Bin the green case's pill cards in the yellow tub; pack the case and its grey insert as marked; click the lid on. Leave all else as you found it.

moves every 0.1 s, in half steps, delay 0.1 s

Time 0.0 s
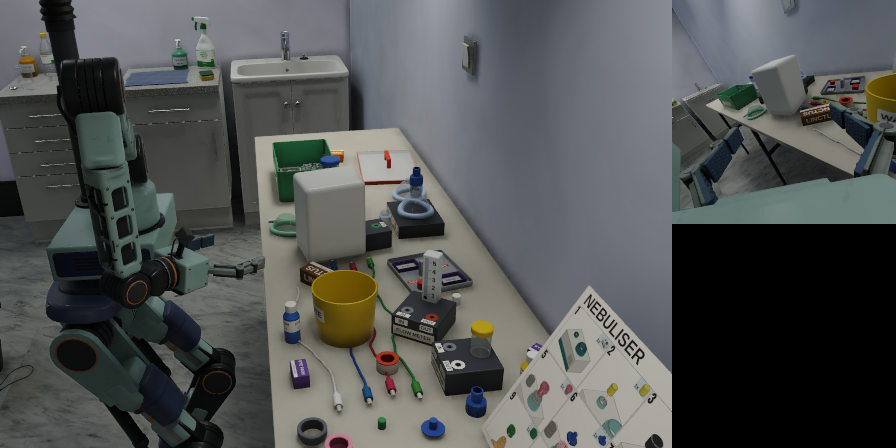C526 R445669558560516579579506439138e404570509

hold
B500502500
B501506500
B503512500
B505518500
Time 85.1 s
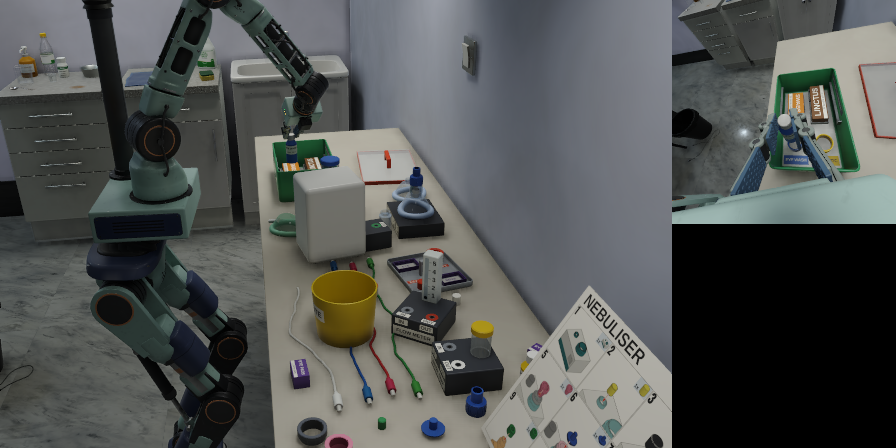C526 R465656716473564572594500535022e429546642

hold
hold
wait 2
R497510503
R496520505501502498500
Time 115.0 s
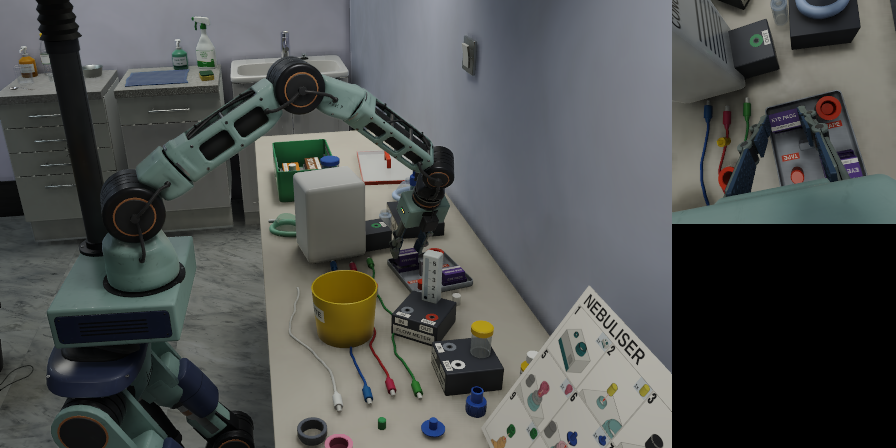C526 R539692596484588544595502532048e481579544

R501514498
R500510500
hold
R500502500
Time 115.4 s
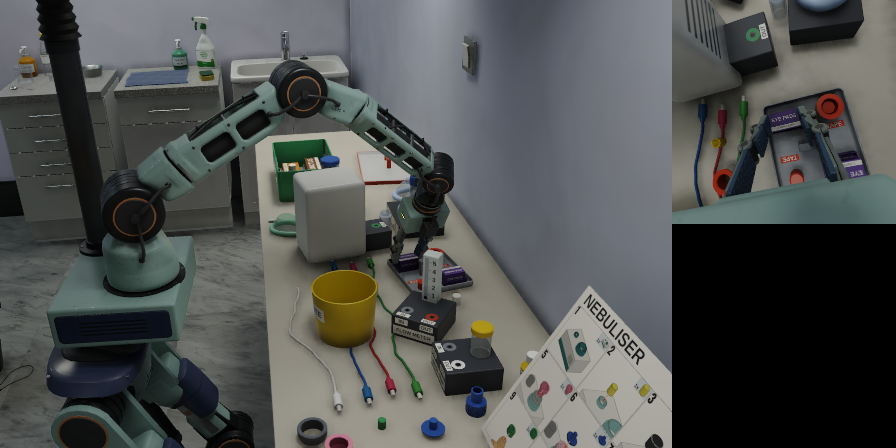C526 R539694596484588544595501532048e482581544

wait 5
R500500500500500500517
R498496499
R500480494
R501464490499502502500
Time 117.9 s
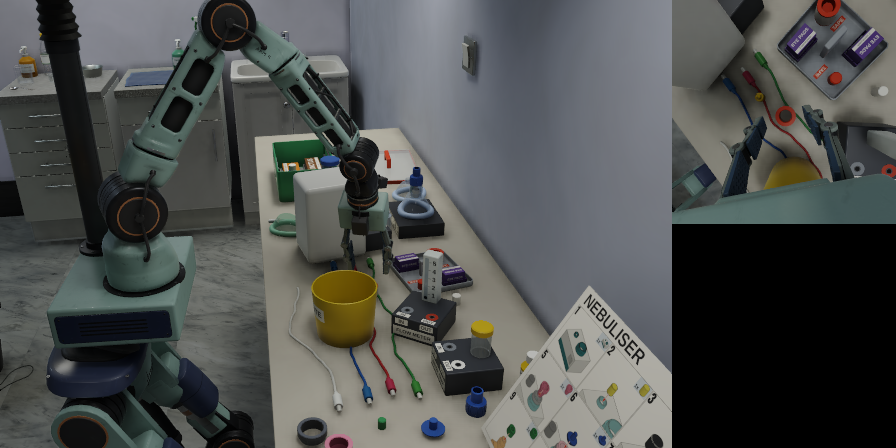C526 R514685568506596527597500476066e454550539

hold
hold
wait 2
R500518497
R498536496
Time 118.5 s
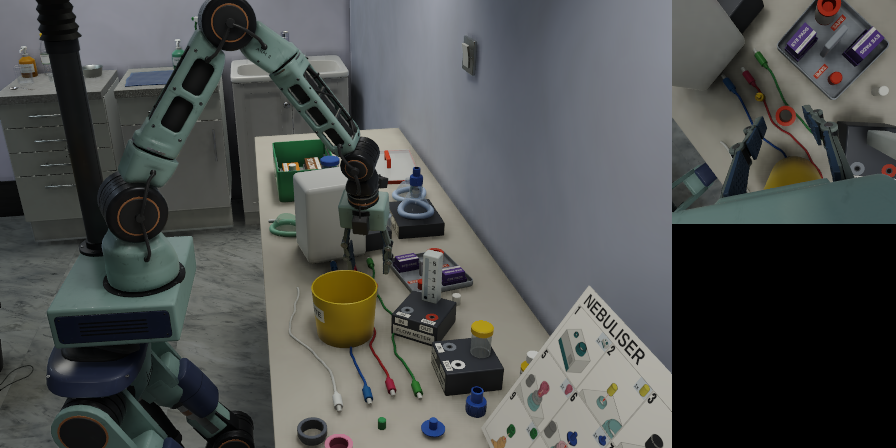C526 R514685568506596527597501476066e454550540

R498544499
R500538500
R500528503
R502518501
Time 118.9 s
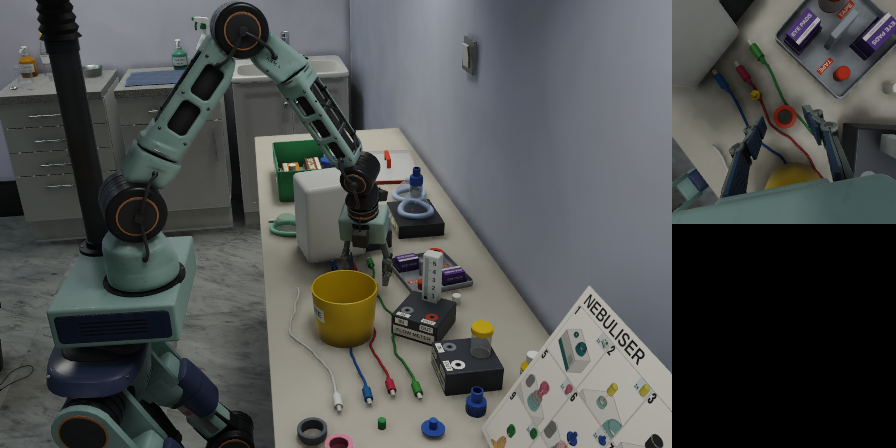C526 R514693567506596527597501476066e459554540

R500510500
hold
hold
R500500500500500500472
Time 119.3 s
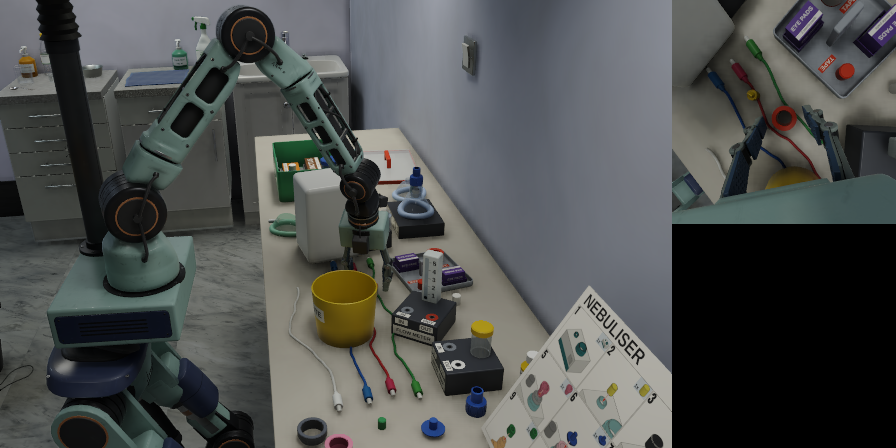C526 R514695567506596527597501476066e461555540

hold
hold
hold
hold
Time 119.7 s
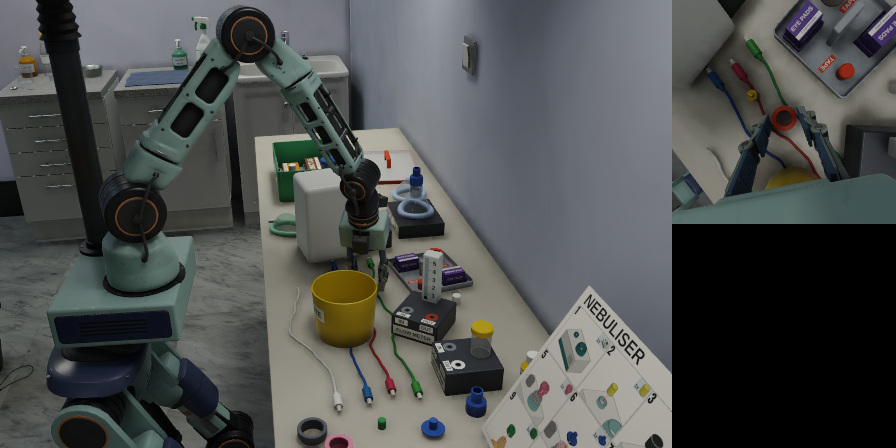C526 R514695567506596527597501476041e461555540

hold
R500498500500500500495
R500490500
R500480500
R499468502
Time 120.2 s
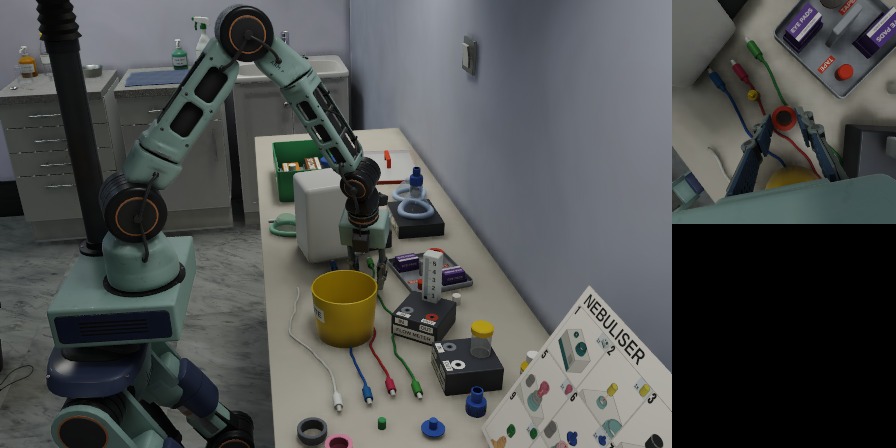C526 R514694567506596527597501476041e461555540

R499462502
R500464500
R500472500
R501486498
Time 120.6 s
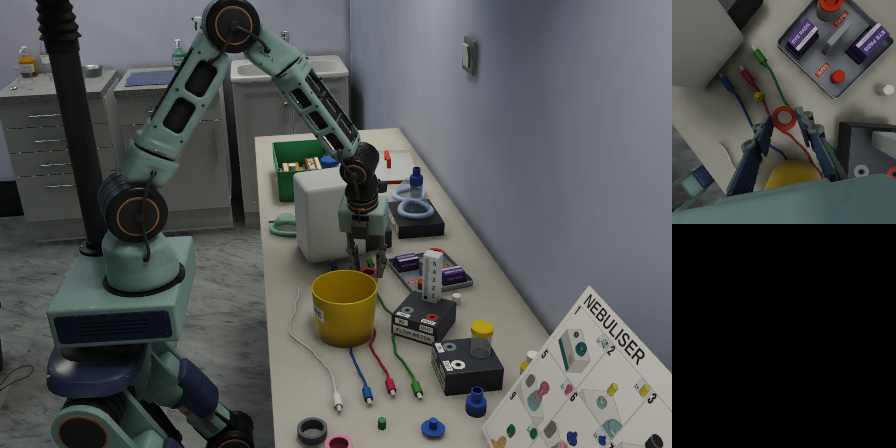C526 R514686568506596527597501476041e455551540

hold
hold
hold
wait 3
R516498503500506500500
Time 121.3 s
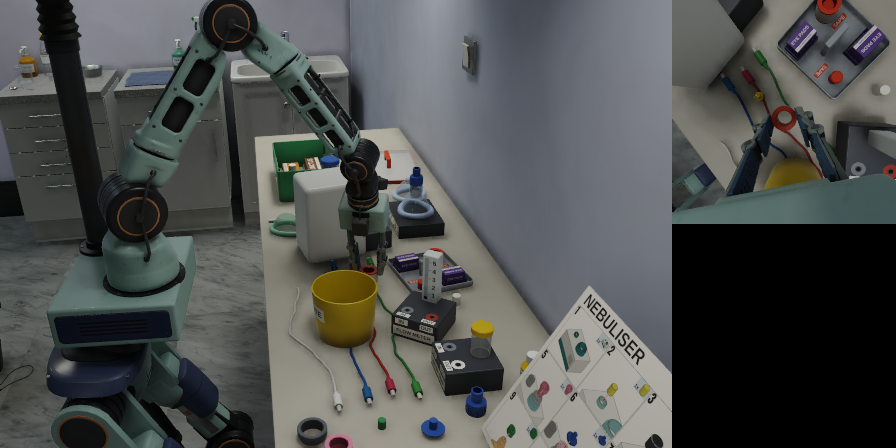C526 R514685567506596527597501476041e454550540

R536498507500514500500
R558496509500520500500
R573494512500526500500
R582492514501530498500
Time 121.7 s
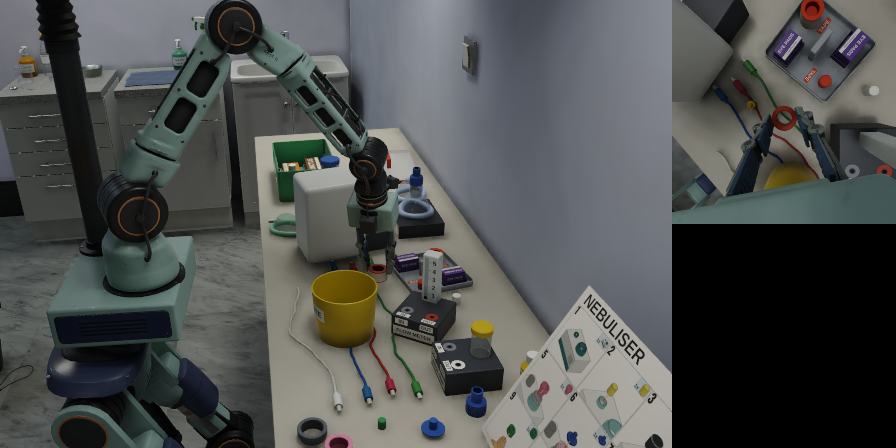C526 R521685569508596526594501467041e457553542

R583490513500530497500
R572492511500526497500
R559494510501520498500
R540498508501514498500
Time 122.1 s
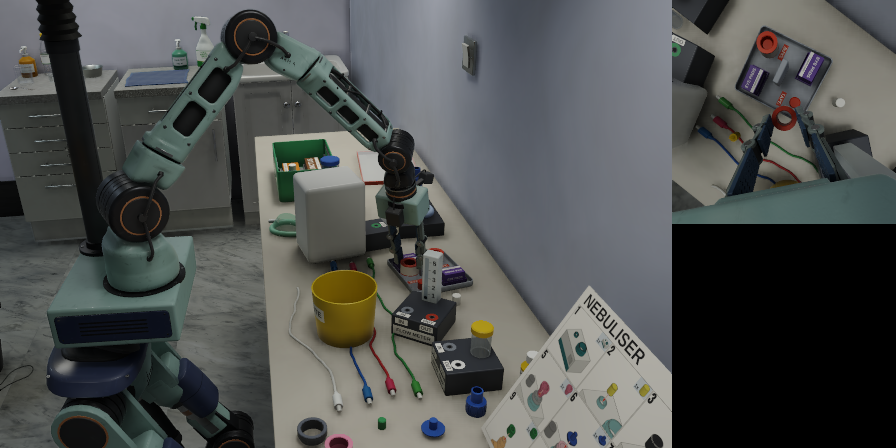C526 R540683572514596523584501446041e463561549

R529498503500510500500
hold
R504500501
R500500500
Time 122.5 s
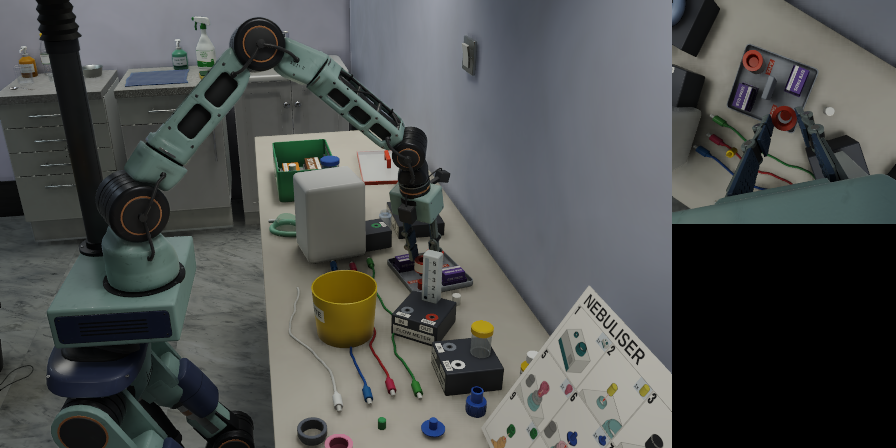C526 R545683572515596523581501441041e465562550

hold
hold
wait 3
R500510500
R498520499
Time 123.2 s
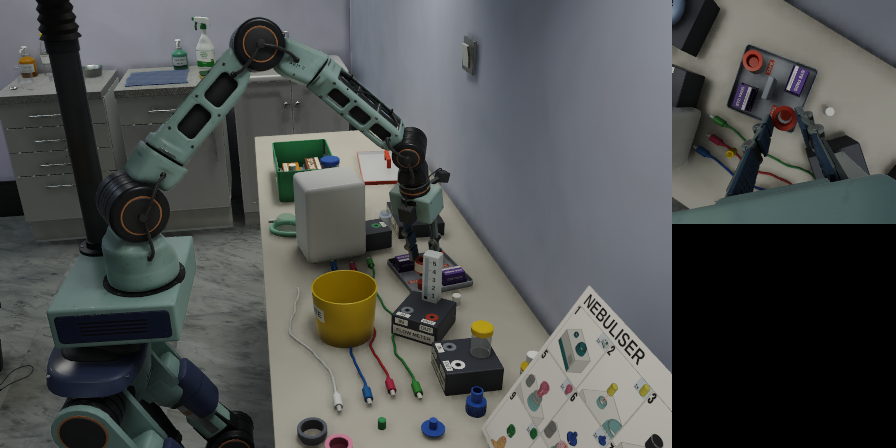C526 R545683572515596523581501441041e465562550

R498530499501502498500
R500534500
R500532500500500500500
R500524500
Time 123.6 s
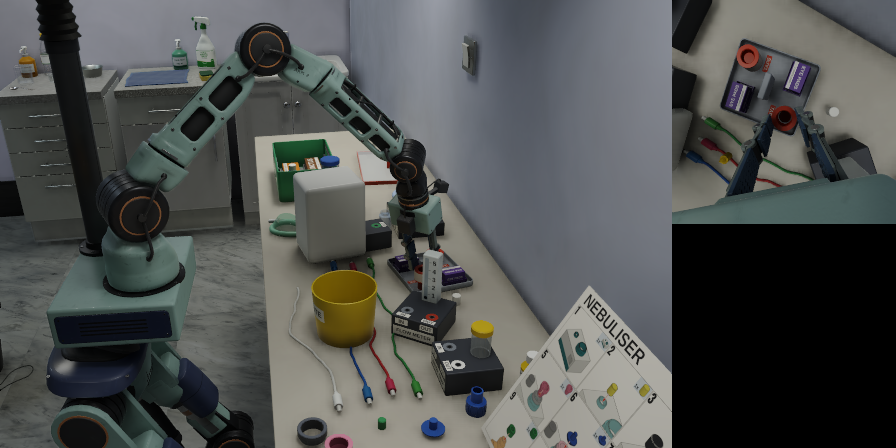C526 R545690572516596523581501441041e467565550

R499518502
R500518500
R500516500
R501510498
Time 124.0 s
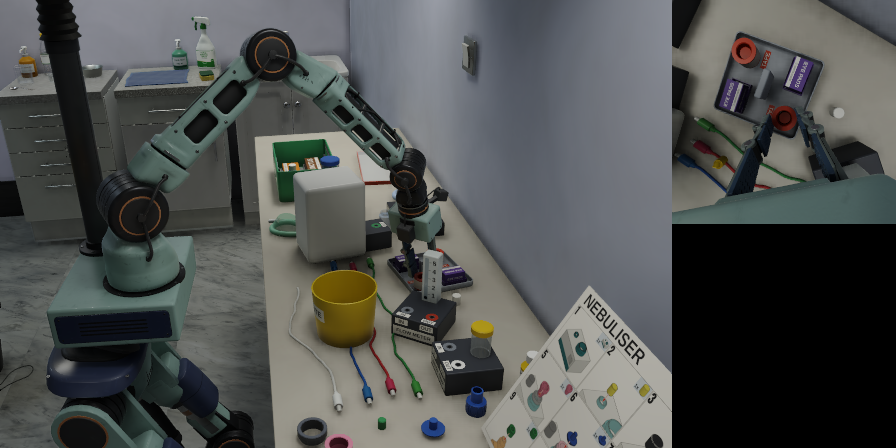C526 R545694572516596523581501441041e469567551

hold
R500502500
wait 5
R500502500500500500517
R501496498
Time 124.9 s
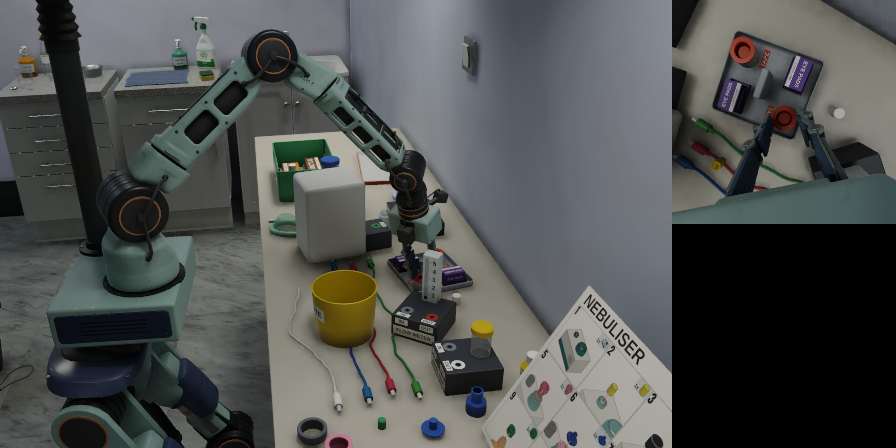C526 R545695572516596523581501441041e470568551

R501480498500502500500
R501458498
R503438497503506497500
R509428492507512495489
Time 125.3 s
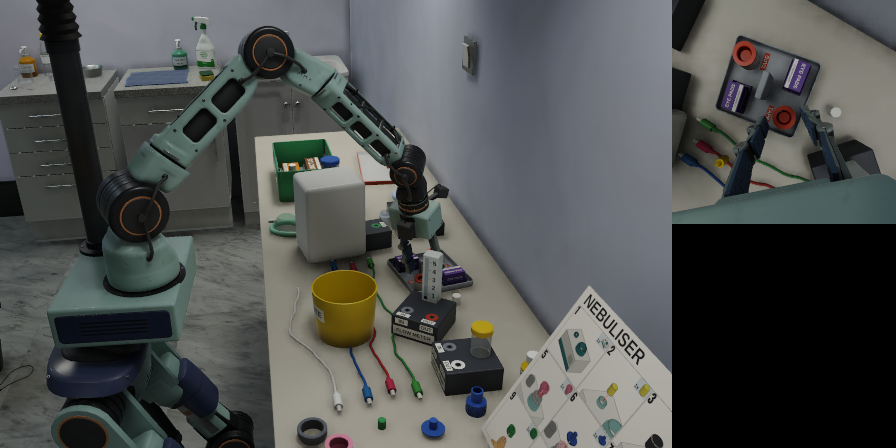C526 R545690572516596523580500440058e468565551

R527430471509520492500
R549440447511524491500
R565454432511524491500
R573466426511522491500
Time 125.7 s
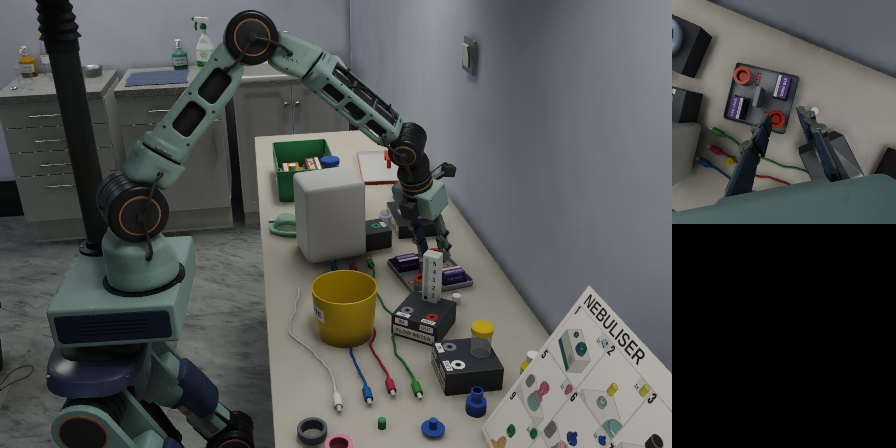C526 R551676566525593526571500430047e463558545

R575476420509522489500
R572482417507524488500
R566480412507524488500
R559480405507524488500
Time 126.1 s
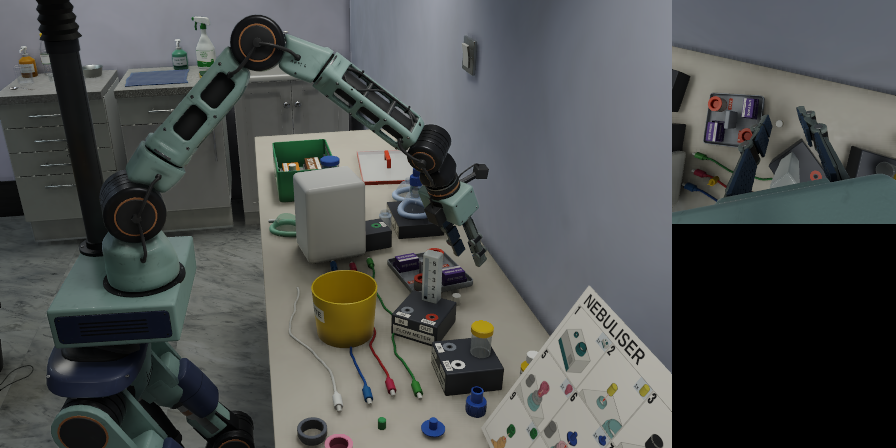C526 R567670549537589527558500419047e468560537

R542478400507524485500
R524476397507526485500
R502474395504526485500
R487478395504524485500
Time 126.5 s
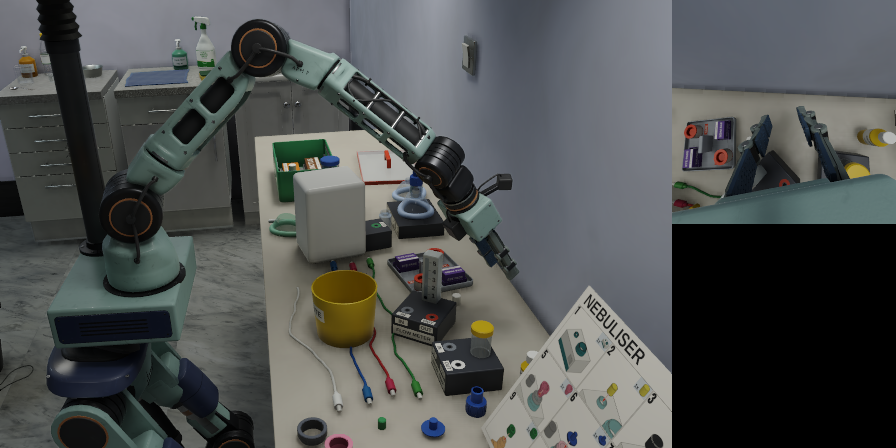C526 R576665527550584524542501409047e469559527

R479488394504524485500
R482500391504524485500e483486449
R492518394503524487500e497502448
R503530403503522487500e511514447
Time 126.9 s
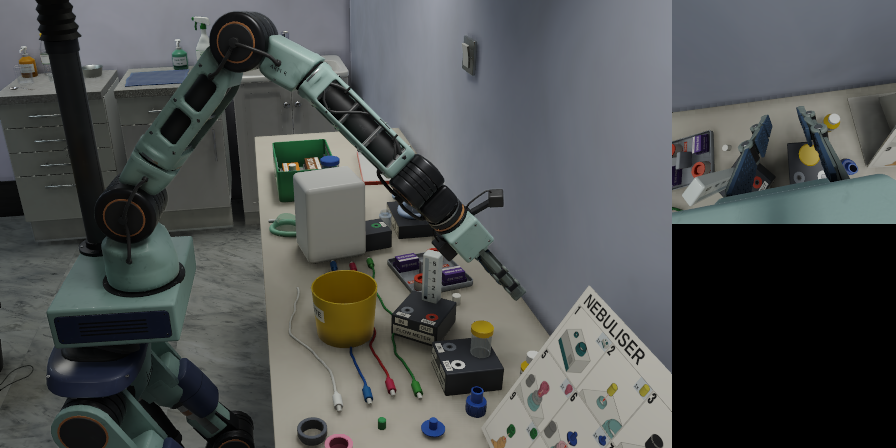C526 R573662503562577516524500403047e464554515

R510536417502520488500
R513534435501516490500
R510528457500512494500
R509518471498508496500
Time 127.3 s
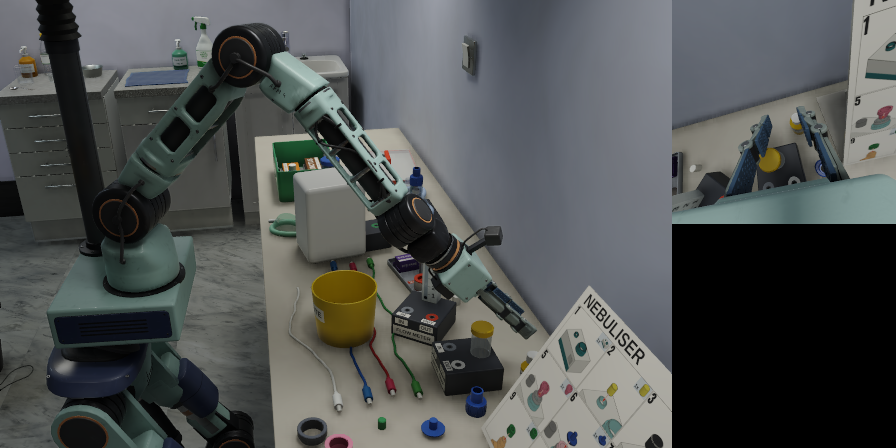C526 R574669485570571507510500400047e467558506

R506508487
hold
hold
R500498500
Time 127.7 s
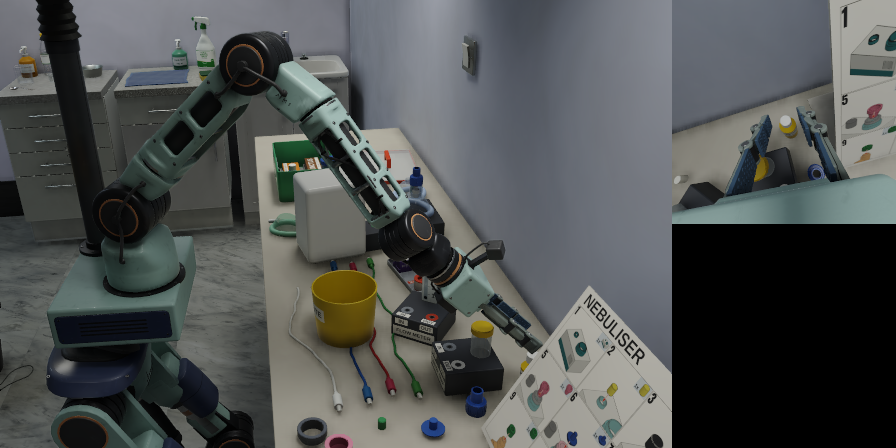C526 R576672482572570504506500400047e470560505

hold
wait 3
R503512503501500498500
R507526504
R513534503
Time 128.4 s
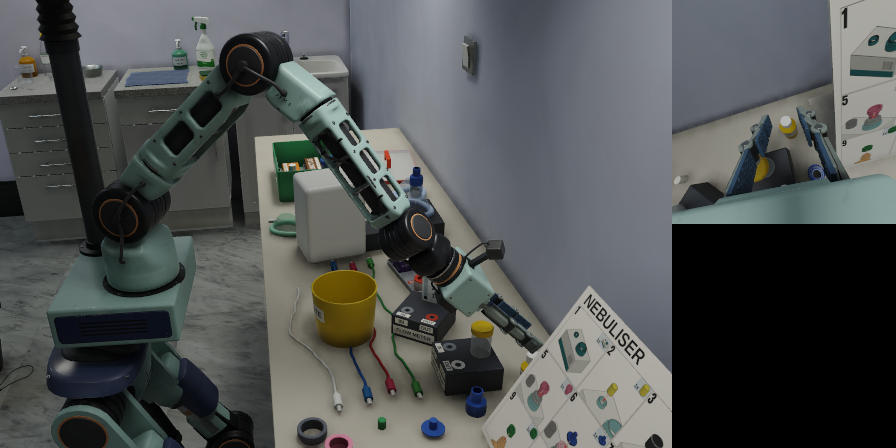C526 R576673482572569505506500400047e470561505

R514532502500498500500
R512528502
R510524501
R507516501
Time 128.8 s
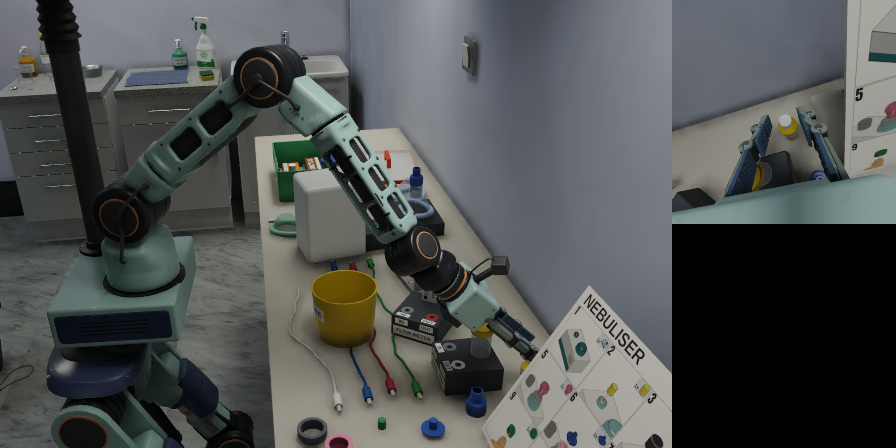C526 R578680482572569505507500400047e475566505

R503512500
hold
hold
hold
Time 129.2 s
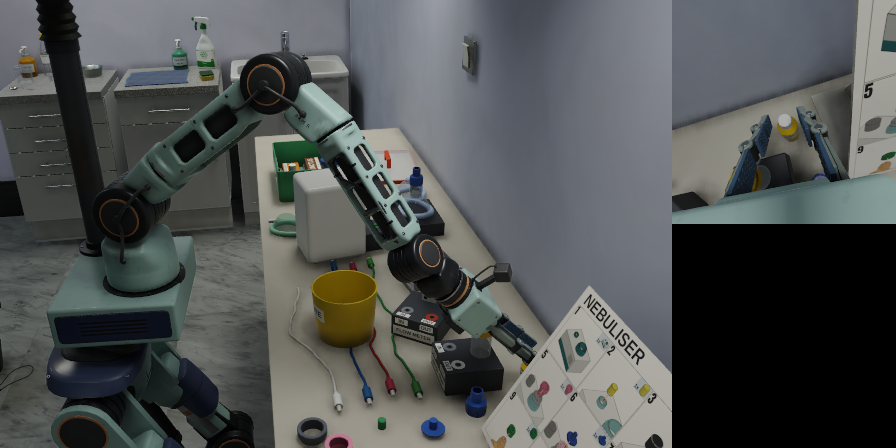C526 R579682482572569505507500400047e477568505

R500500500500500500470
hold
hold
hold
hold
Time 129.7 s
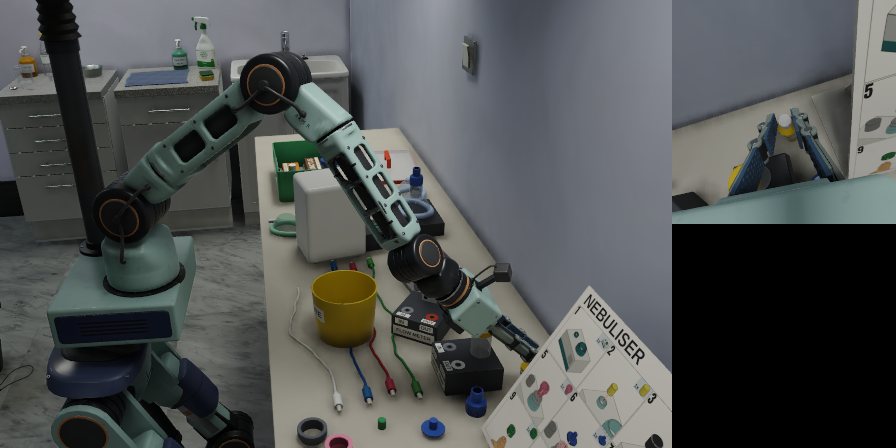C526 R579682482572569505507500400023e477568505

hold
R500496500500502500492
R500486500
R500470500500500500500
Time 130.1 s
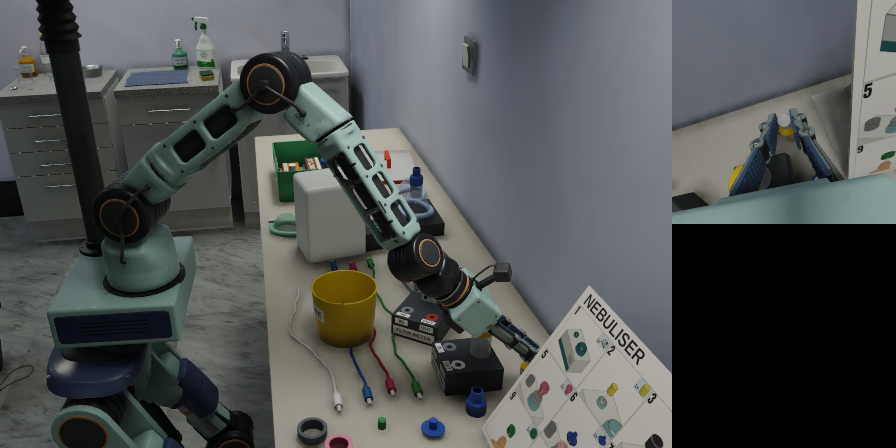C526 R579682482572569505506500400022e477568505

R500458500
R498444499
R500430500
R498424499
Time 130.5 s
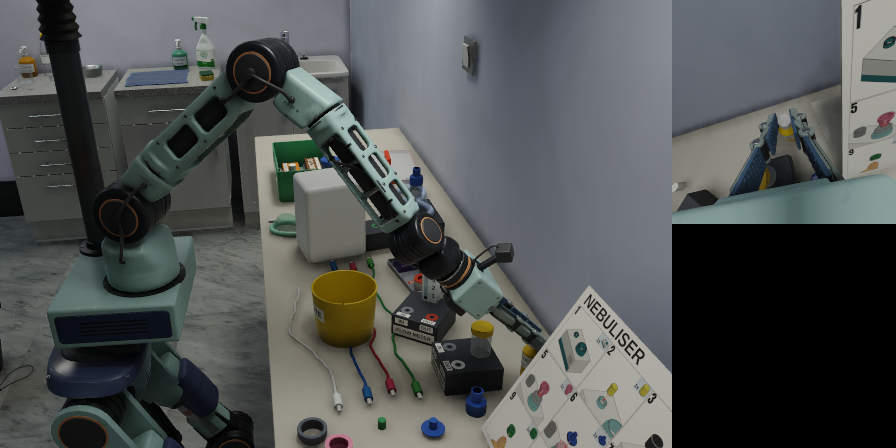C526 R579672482572569505507500400022e472563504

R500420500
R499420502
R500420500
R501426498
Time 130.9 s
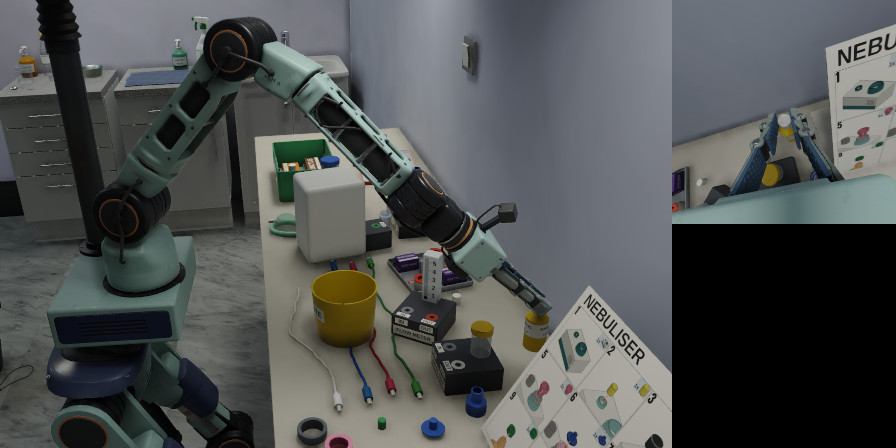C526 R579654482572569505507500400022e464555506

R500438500
R499450502500500500500
R500464500
R500478500
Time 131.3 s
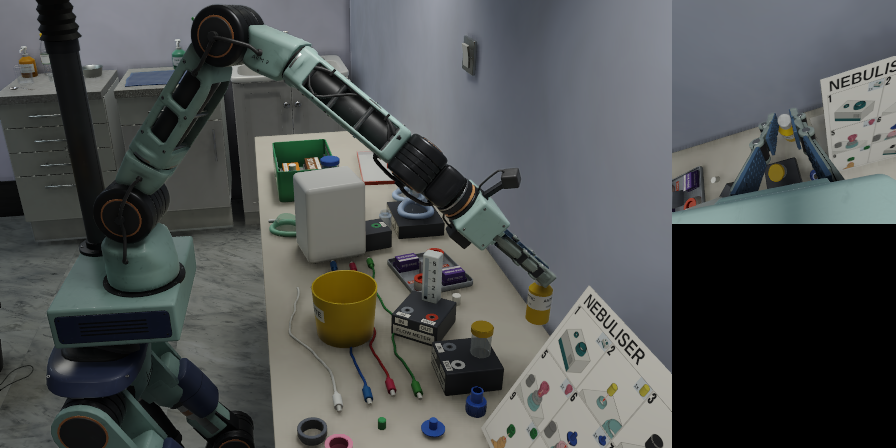C526 R579641482572569505507500400022e459551511

hold
hold
hold
hold
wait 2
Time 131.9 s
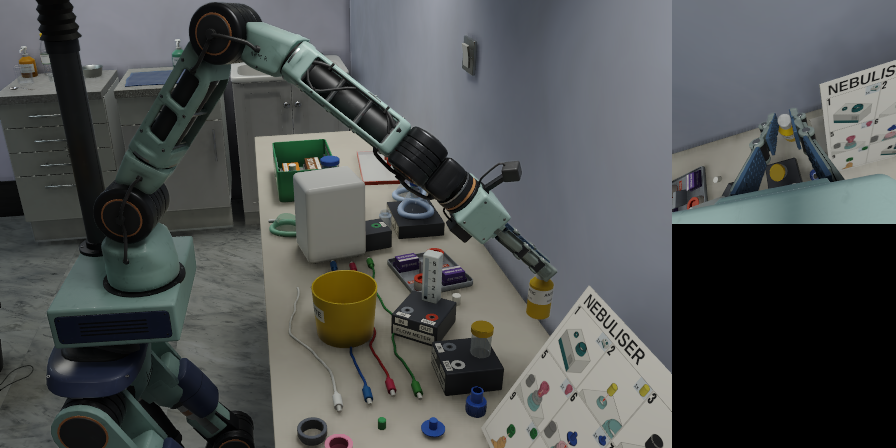C526 R579640482572569505507500400022e458550512

hold
B500502500
B499505500
B499508500
B499510500
B498512500
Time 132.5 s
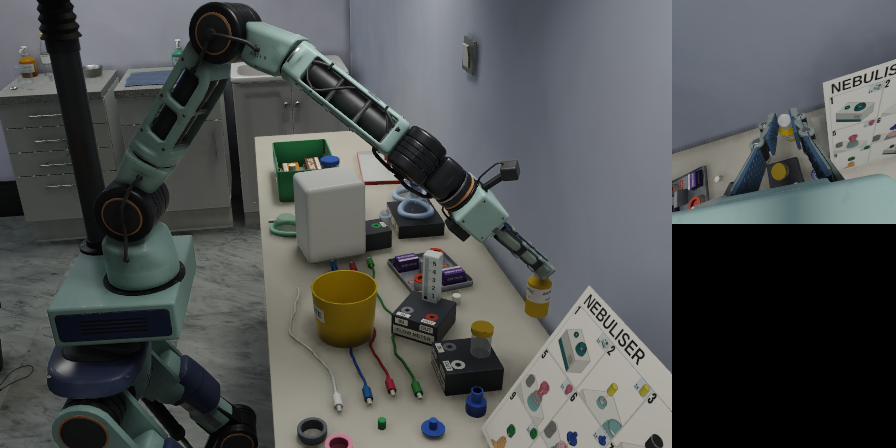C526 R579640484572569505507500400022e458550513

B498514500
B498516500
B498518500
B497521500
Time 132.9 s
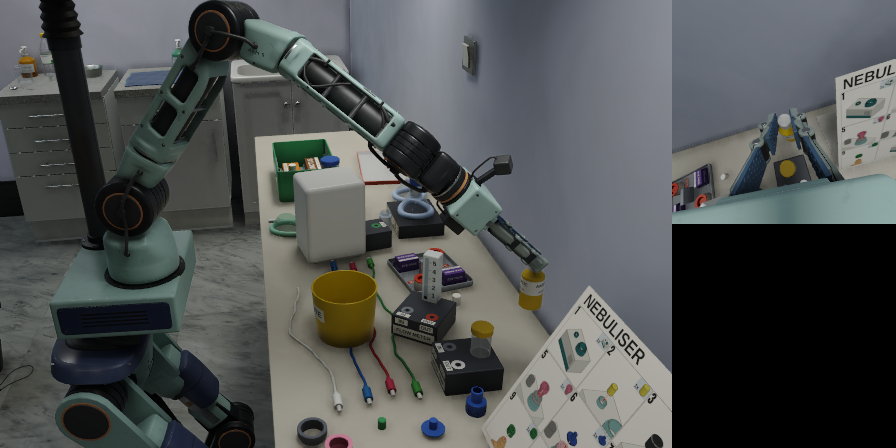C526 R578640490572569505507500400022e457550519

B497523500
B496525500
B496526500
B496528500
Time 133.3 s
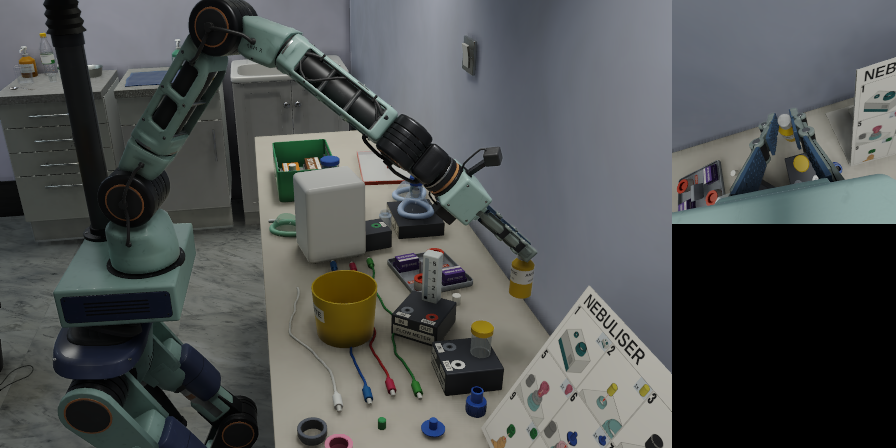C526 R576640500572569505507500400022e455550529

B496530500
B496532500
B496533500
B495534500
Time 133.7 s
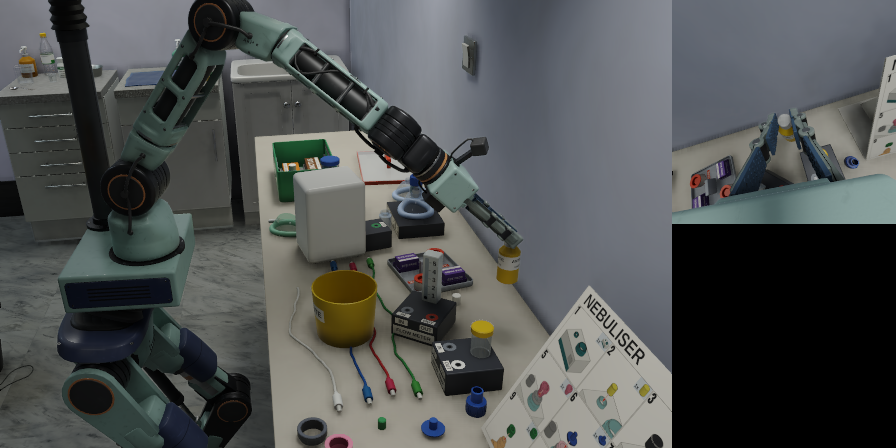C526 R573640513572569505507500400022e452550542

B495535500
B495536500
B495538500
B494539500
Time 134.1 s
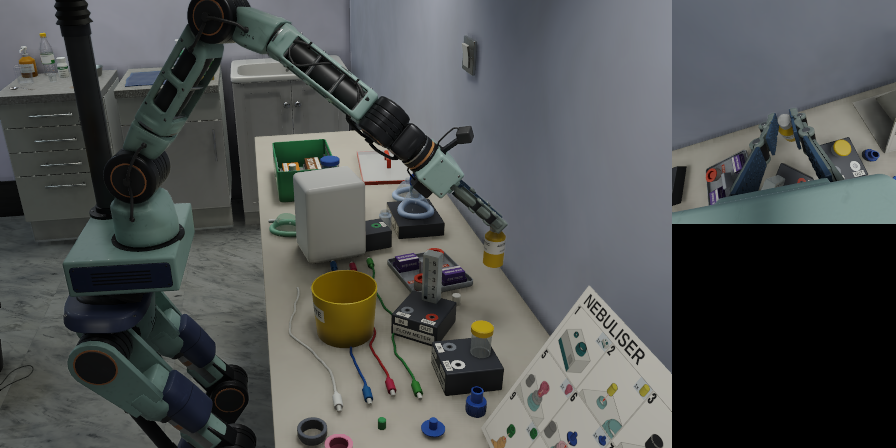C526 R570640528572569505507500400022e449550557

B494539500
B495539500
B495539500
B495539500
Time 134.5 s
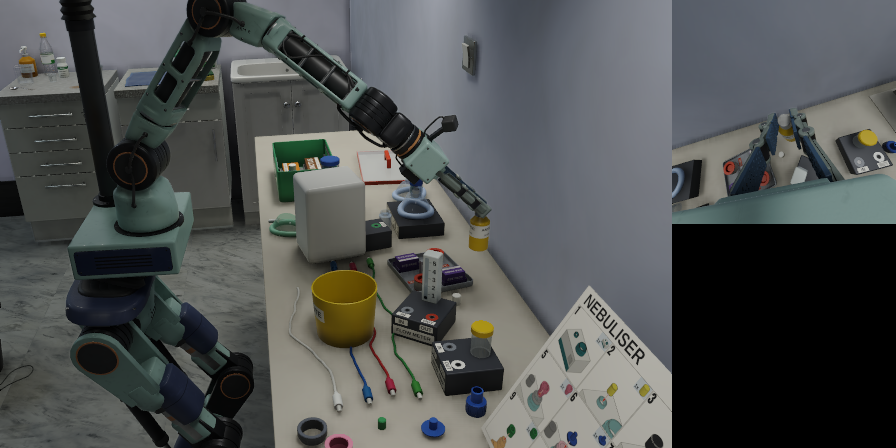C526 R566640545572569505507500400022e445550574

B494540500
B494540501
B494540501
B495540500
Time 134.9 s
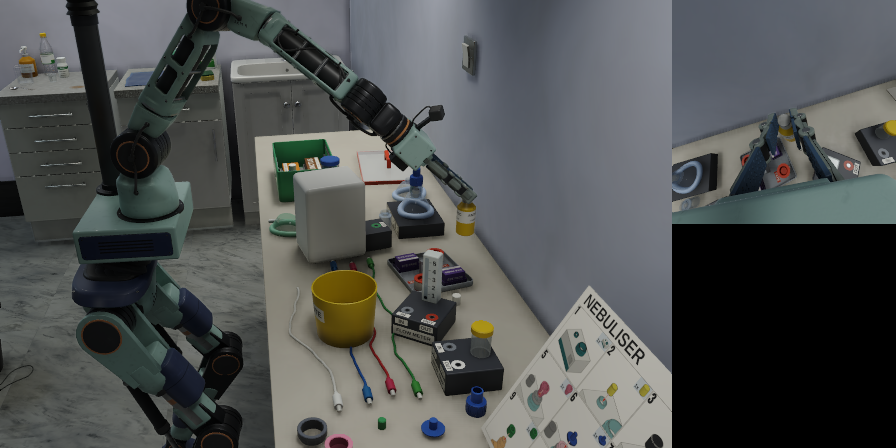C526 R562640562572569505507500400022e441550591

B495539500
B495538500
B495537500
B495536500
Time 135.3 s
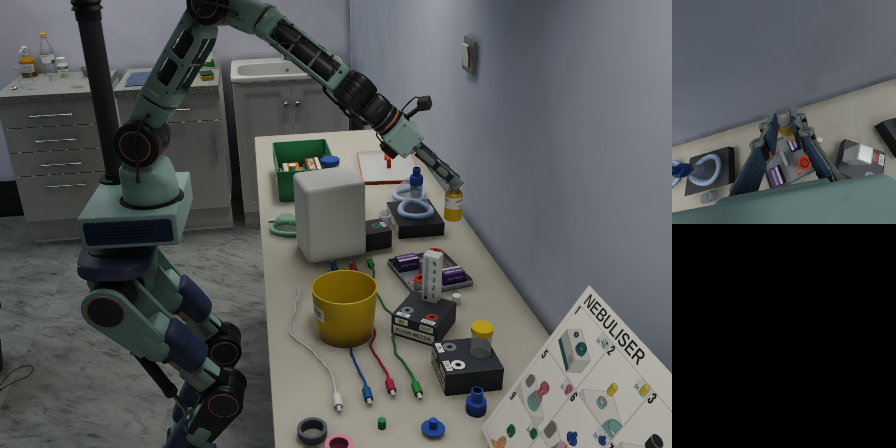C526 R559640579572569505507500400022e438550609

B495535500
B495533500
B496532500
B496531500
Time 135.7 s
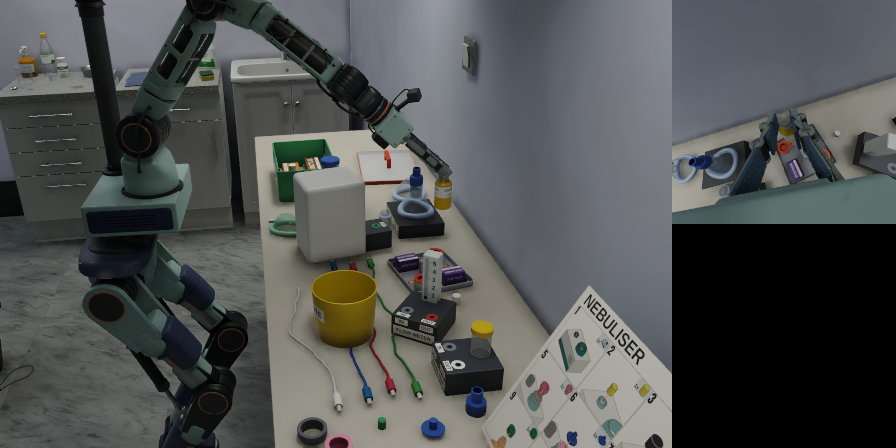C526 R555640595572569505507500400022e434550624

B496530500
B496528500
B496526500
B497524500
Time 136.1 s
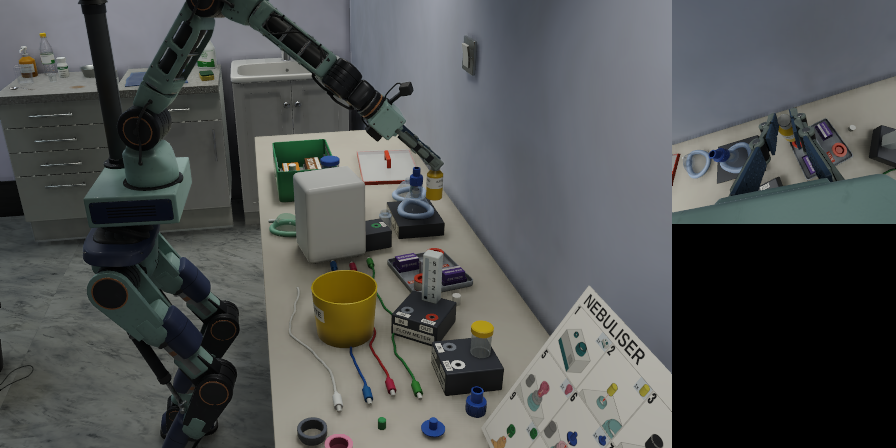C526 R552640609572569505507500400022e431550640

B497522500
B497520500
B497518500
B498515500
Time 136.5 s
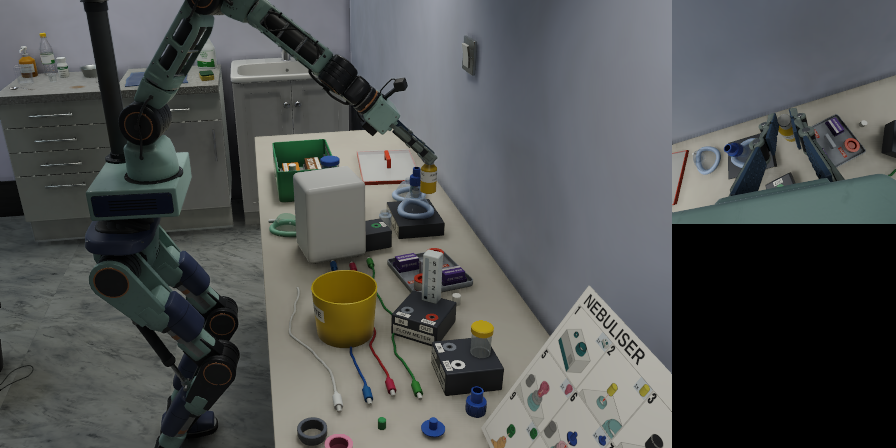C526 R550640617572569505507500400022e429550647

B499513500
B499511500
B499509500
B499506500
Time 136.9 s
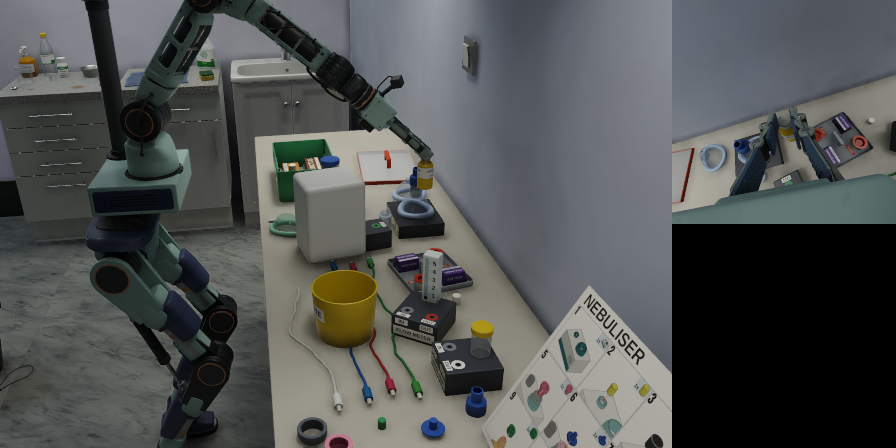C526 R549640623572569505507500400022e428550652

B499504500
hold
hold
hold
